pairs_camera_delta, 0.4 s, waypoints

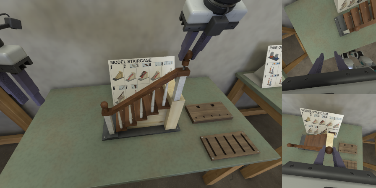R 154 -129 422, -5 38 92, 99 -10 10, 29. L -343 18 393, 0 73 69, 100 7 -7, 45. Base. Head 6 43. Camera 1359, 0 -73 -68

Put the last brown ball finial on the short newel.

R: position x=+0 y=+1 z=+3 rotation rx=+0.0 ry=+0.4 rz=+0.4 grip=-29 | L: position x=+0 y=+0 z=+0 | head pan=-0.1 tilt=+0.1
